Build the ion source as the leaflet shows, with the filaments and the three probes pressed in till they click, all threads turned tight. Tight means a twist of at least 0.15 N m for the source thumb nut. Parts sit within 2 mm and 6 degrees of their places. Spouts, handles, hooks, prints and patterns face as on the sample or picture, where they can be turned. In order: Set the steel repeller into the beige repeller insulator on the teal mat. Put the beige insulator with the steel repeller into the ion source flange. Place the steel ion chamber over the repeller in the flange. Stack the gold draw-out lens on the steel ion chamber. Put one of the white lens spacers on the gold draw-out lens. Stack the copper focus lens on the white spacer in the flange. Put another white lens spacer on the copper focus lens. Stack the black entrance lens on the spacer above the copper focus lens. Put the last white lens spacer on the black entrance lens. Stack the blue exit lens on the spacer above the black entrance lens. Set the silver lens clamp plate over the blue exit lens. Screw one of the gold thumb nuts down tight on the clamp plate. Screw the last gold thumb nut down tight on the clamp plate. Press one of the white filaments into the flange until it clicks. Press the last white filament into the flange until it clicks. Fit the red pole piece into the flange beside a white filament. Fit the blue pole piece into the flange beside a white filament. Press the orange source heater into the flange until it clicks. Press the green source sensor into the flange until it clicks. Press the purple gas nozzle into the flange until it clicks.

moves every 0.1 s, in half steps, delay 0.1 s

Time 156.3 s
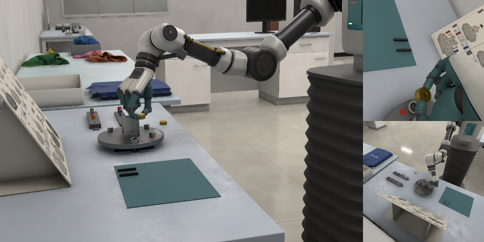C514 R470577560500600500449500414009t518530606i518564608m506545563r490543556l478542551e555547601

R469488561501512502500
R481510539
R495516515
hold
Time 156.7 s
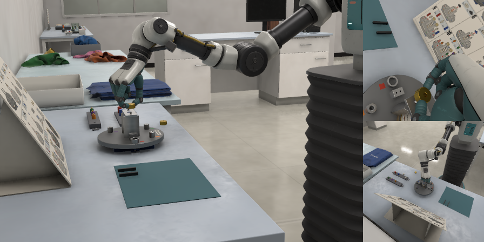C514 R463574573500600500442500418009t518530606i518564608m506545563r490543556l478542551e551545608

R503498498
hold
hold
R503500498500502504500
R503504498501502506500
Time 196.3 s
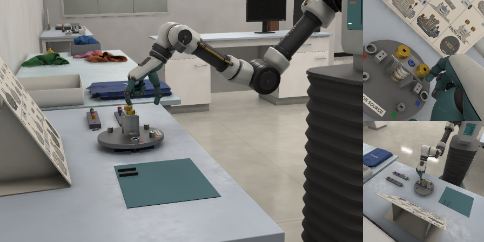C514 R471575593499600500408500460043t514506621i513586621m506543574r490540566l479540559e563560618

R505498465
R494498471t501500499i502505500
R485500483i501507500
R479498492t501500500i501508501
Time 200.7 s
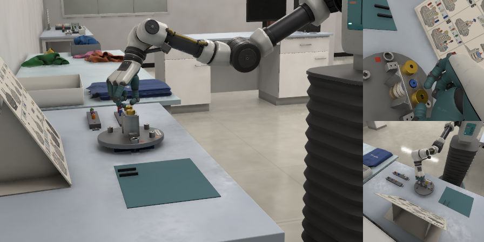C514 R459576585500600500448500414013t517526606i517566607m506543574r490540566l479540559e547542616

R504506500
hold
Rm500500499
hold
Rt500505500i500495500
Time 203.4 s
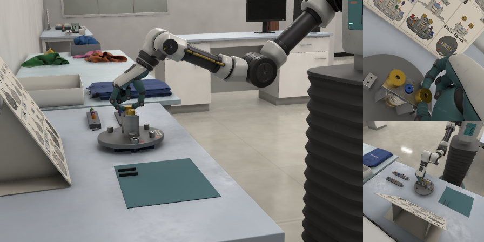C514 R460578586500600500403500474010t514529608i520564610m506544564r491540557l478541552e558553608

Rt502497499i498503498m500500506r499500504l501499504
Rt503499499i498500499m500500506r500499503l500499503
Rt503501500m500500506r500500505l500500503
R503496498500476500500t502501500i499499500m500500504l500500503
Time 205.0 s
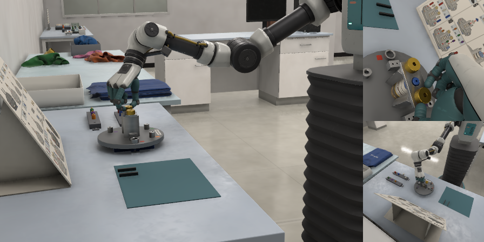C514 R459579585500600499449499414014t517526606i517568608m506544574r490540566l478539560e547543617

Ri501495500
Rt500500499i500498499
R503496498t501507496i501492495m500500498r500500498l501501498
Rt501513493i502486492m500500497r500500497
Rt502516493i503485492m500500497r500500497l501500497
Rt502517493i503484492m500500497r500500497l501500497
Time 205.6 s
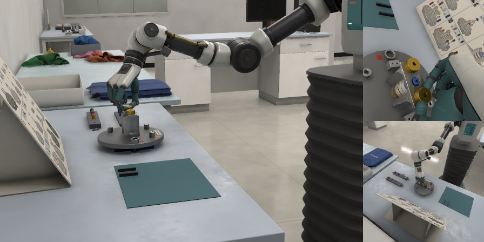C514 R459579585500600500449499414009t517529606i518563607m507544572r490540564l479540558e547543617

R503496498502518499500t501513494i502487494m500500497r500500497
R504496500502558499500t501511495i502489495m500500497r500500497l500500498
R503498501502594499500t501508496i501492496m500500497r500500497l500500498
R504498502500614500500t503510495i502490495m500500497l500500498
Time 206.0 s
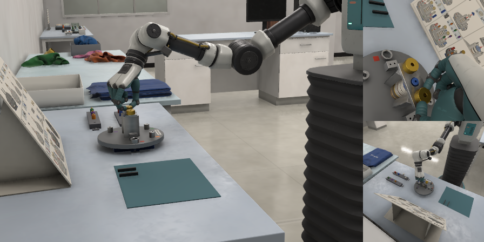C514 R459579585500600500443500418009t516529607i518563608m507544569r490540561l479540555e550546616

R502498503501602502500t506512494i502488494m500500497r500501497l500501498
R504496500501562502500t506513493i503486493m500500497l500501498
R505496497501526502500t506514493i502485492m500501498
Rt507516492i502484491r499501499l500501499
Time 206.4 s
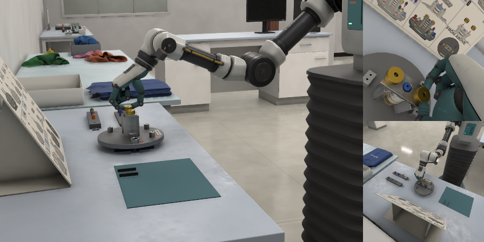C514 R460579586500600500404500472008t513530606i519563608m507544564r490541557l479540552e557553609

Rm500501499
R504496495500504500500t508516492r500502499l500501499
R504498495500536500500
R507498496500578500500
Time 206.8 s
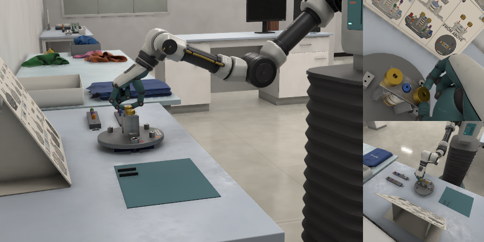C514 R460579586500600500403500475008t513531607i518563608m507545563r490542556l478542551e558553608

R506496494500578500500
R507496491500546500500
hold
Rt511516491i503486492
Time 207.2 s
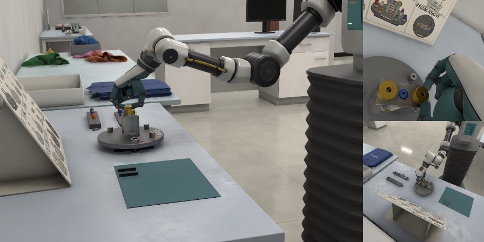C514 R460579587500600500401500515007t511531606i518561607m507545562r490543556l478542551e559552602

hold
Rt507510495i500490495
Rt499503499i496496498
Rt497499499i496501499
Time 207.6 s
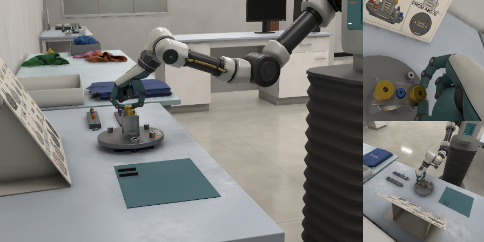C514 R460579588500600500401500517007t514532607i523562608m507545562r490543556l478542551e559552602

Rt499496500i499503499
Rt500494500i499504500
Rt500496500i499503500
hold
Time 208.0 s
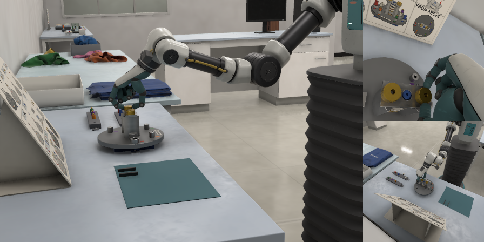C514 R460579586500600499401500516012t510528606i519565607m507545562r490543556l478542551e559552601

Rt502500500m500499504r500498502l500499501
Rt504500500m500499506r500498506l501498505
Rt505500500m500500506r500500505l500499504
Rt504500500i499501500m500500506r500499503l501498504
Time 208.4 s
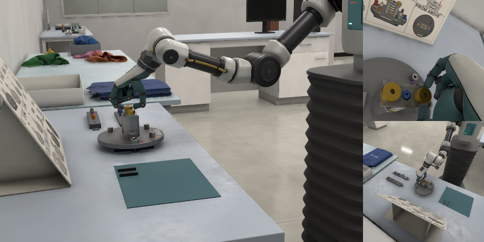C514 R460579586500600500401500516014t512526606i518567608m507544566r490541558l478541553e559552601

Rt503500500m500499505r500500502l501498503
Rm500499504l501499503
Rr500500502
Rr500500502
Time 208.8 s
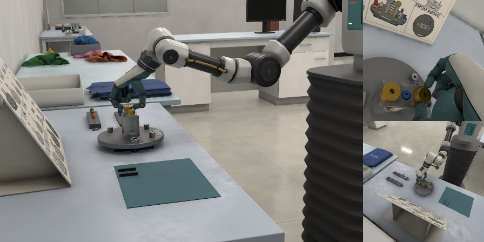C514 R460579586500600500401500516015t517526606i517568608m507543573r490541563l479539558e559552601

Rl500500501
R502482499r500500502l500500501
R502464499
R502446499
R504442500
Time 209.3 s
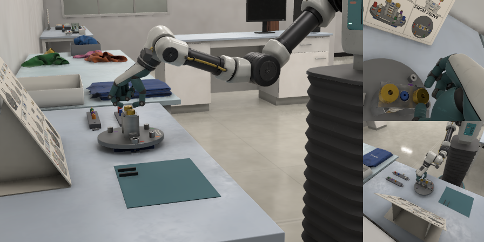C514 R460576586500600500401500516015t517526606i517568608m507543574r491541565l479539559e558551601

R503454498
R503476498
R502492499
hold
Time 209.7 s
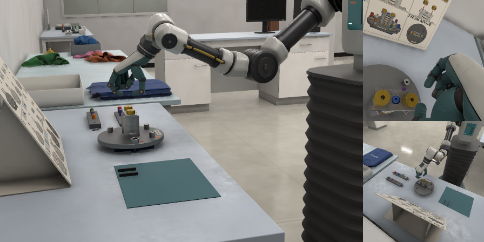C514 R460568586500600500401500516015t517526606i517568608m507543574r491541566l479539559e557549600

hold
Ri500500501
Rt501497506i499505508
Rt501485515i498518516
Rt500473517i498530514
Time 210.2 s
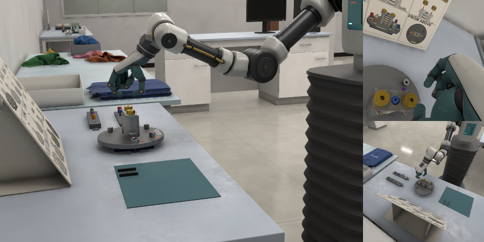C514 R460568586500600500401500516019t518524611i516572614m507543574r491541566l479539559e557549600

Rt500468509i500529506
Rt499477502
Rt498489499
Rt498496499
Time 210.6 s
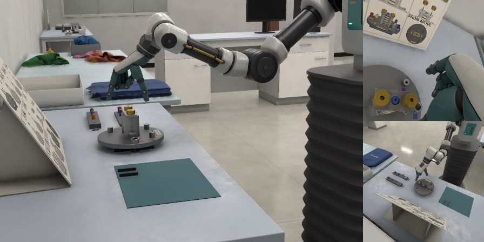C514 R460568586500600500401500516070t517489624i515605624m507543574r491541566l479539559e557549600

Ri500501500
R502498503503498501500t499510501i499492501
R498506520507494500500t499512501i499489501
R495514538514490501500t500514501i500485501
R492520549517488501500t500512500i500488500
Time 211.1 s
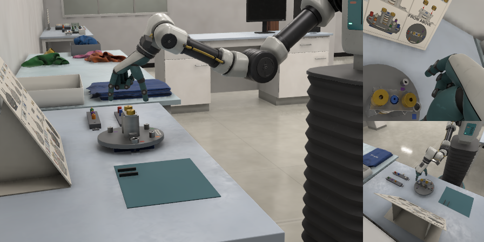C514 R460569587500600502401500515058t515497624i515597625m507543574r491541566l479539559e557549601

R491522552517486501500t500512500i500488500
R491522554519486500500t500512500i500488500
R491522554519486500500t500511500i500488500
R492522553520486502500t500510500i500488500
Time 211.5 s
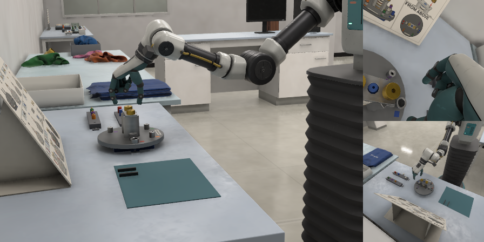C514 R458573598499599513400498506035t515512625i515581625m507543574r491541566l479539559e556551606

R491522552518486503500t500509500i500495500
R492522553518486503500t500499500i500498500
R491520552517486501500t501507498i501489498m500500499r500500499l500501499
R492522553519488500500t500501500i500498500m500500501r500499500l500500501
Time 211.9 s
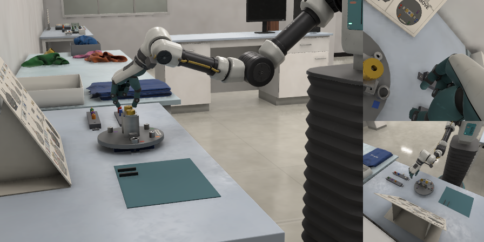C514 R456578607497597524400497498020t515522625i515571625m507543574r491541566l479539559e557553612

R491522554519486500500t500512498i501490498m500500499r500500499l500500499
R491522554520486502500t500499500i500502500m500500501r500500501l500500501
R492522553520486502500t500499501i500504501
R492522553520486502500i499506501
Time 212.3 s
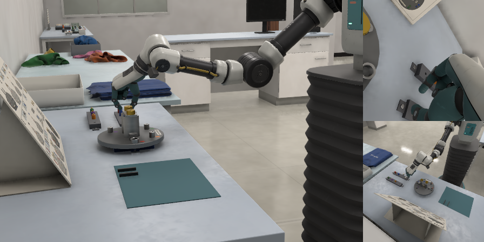C514 R453583620493593536401498487010t515528623i516563624m507543573r491540565l479539559e557555618

R491522552517486501500
R491522552517488501500
R493518544514490501500
R498508524510494501500
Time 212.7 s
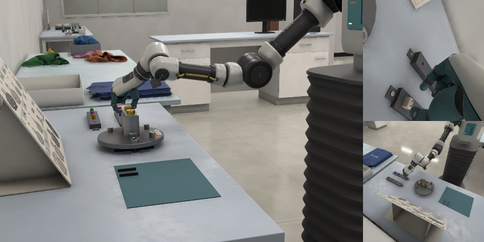C514 R451588631489588547402500478016t515525625i515569625m507543574r491541566l479539560e557556623

R501498509
hold
hold
R503506498
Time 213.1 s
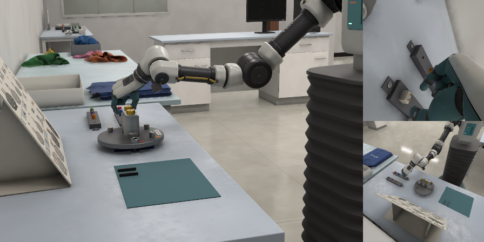C514 R450590634487586550403500475016t515525625i515569625m507543574r491541566l479539560e557556625

R503514498
R503520498500498500500
R503518498
R503518498
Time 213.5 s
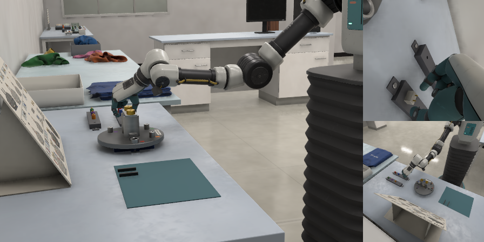C514 R450593634487586550403500475016t515525625i515569625m507543574r491541566l479539560e558556625

R503516498
R502510499
hold
hold
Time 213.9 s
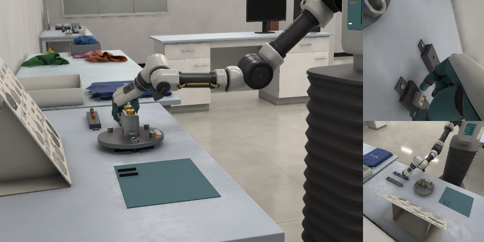C514 R450596634487586550403500475016t515525625i515569625m507543574r491541566l479539560e558557624

hold
Rt500508499i500496500
hold
Ri500496500
Rt500503500i500496500
Rt500498500i500496500
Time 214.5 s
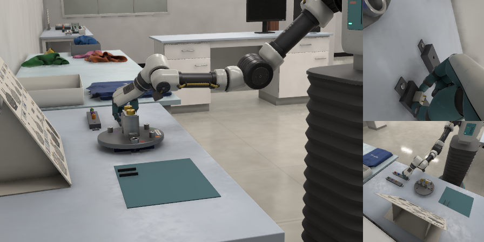C514 R450596634487586550403500475008t515531624i515565625m507543574r491541566l479539560e558557624

Ri501495500
Rt500504499i500497499
Rt501513497i501492497m500500497r499500497l500500498
Rt501517495i502486494l501500497
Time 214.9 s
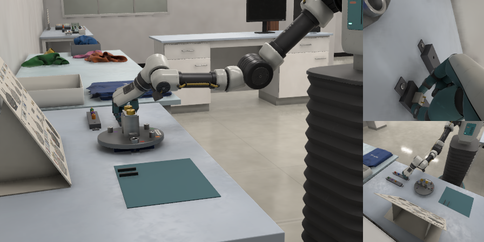C514 R450596634487586550403500474008t515529624i516562626m507543574r491541566l479539560e558557624

Ri503484494m500500497r500500497
Rt502515495m500500497r500500497l501501497
Rm500500497
Rm500500497r500500497l500500498
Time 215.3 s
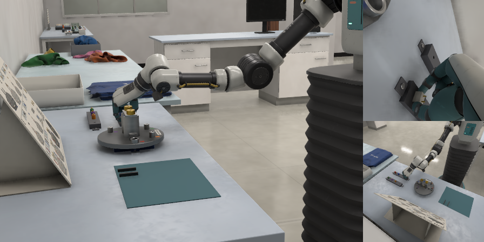C514 R450596634487586550403500475005t515533624i516561625m507543571r490540562l479539556e558557624

R503494498m500500497r500500497l500500498
R503492498
R502490499m500500497r500501497l500501498
R503486501
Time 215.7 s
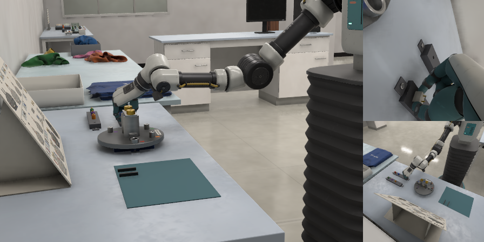C514 R450596634487586550403500475005t515533624i516561625m507544567r490540559l479540554e558557624

R503480501m500500497l500501498
R503474498
R503472498m500501498r500501499l500501499
R502456499
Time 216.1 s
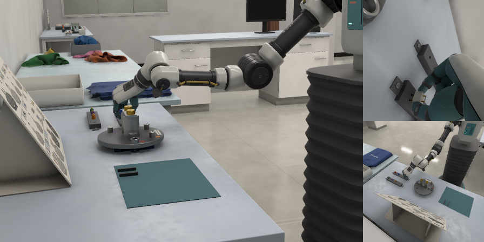C514 R450593634487586550403500474005t515533624i516561625m507544563r490541557l478541551e558557625

R503436498
R507422480
R514420450
R519432419
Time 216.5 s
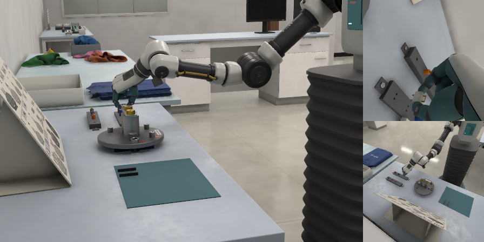C514 R450583633487586550403500474005t515533624i516561625m507545562r490542556l478542551e557556625

R524446400
R526458391
R528462390
R526462391
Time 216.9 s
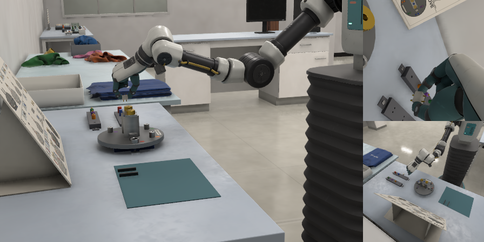C514 R454573616487586550403500474005t515533624i516561625m507545562r490542556l478542551e557554613

R526464391
R528464390
R528464390
R528462390
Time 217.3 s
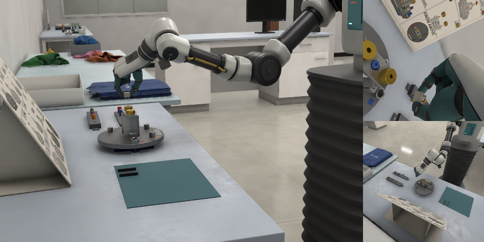C514 R459566595487586550403500475005t515533624i516561625m507545562r490542556l478542551e559551598

R528464390
R525476397
R523500410
R517530434
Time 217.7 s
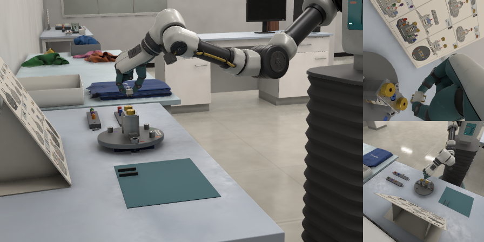C514 R463561576487586550403500475005t515533624i516561625m507545562r490542556l478542551e562544584

R511554463
R506570487
R503574498
R503570501
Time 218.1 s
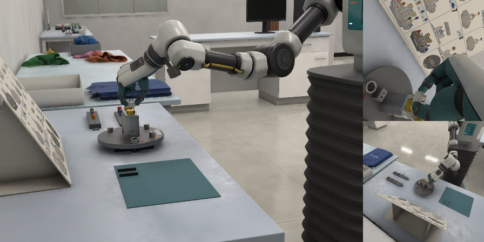C514 R465570565487586550403501475005t515533624i516561625m507545562r490542556l478542551e564544581

R503564501
R503546498
R502522499
hold
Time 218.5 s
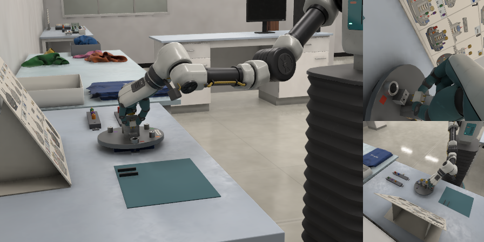C514 R465582565487586550403500475005t515533624i516561625m507545562r490542556l478542551e566546582

hold
R504496500
hold
hold
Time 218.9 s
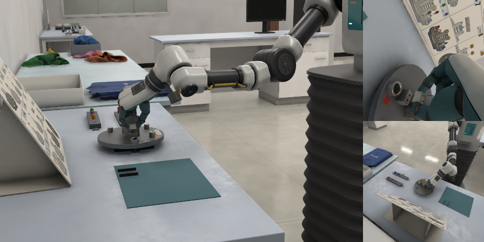C514 R465583565487586550403500475005t515533624i516561625m507545562r490542556l478542551e566547583

R503500498498502501500
R503506498497504502500
R504510500
R503510501
R503506501
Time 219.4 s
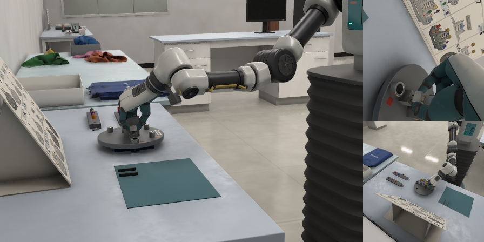C514 R466585565487586549403499476005t515533624i516561625m507545562r490542556l478542551e566547583

hold
Rt503516495i502486495r499501500
hold
hold
